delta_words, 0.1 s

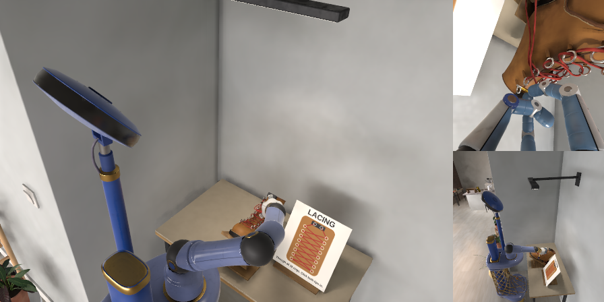R 217 1122 1174, 6 64 77, -91 -28 31, 13, tips 0 27 100, 8 3 133, -7 3 133. Base. Camera 2174, 1 57 82, 100 -2 0

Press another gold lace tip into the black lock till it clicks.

R left 16 up 1 away 17 tipaway 1 cw 1 close 13t500500500i496499498m503500499
